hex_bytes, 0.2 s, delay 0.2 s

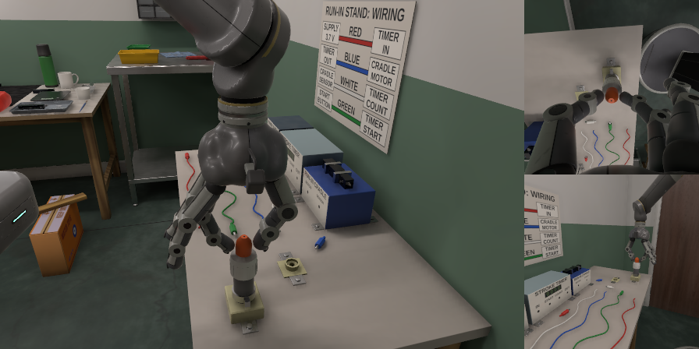R -20 305 416, 0 100 0, -99 0 -13, 26, tips 0 -26 176, 30 95 175, 0 24 178, -30 104 173. Camera 1221, 1 44 90, 100 -2 0

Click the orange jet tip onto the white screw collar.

7FF8106DE800800800A3480074A8018008737A28008BC80180083A7C8
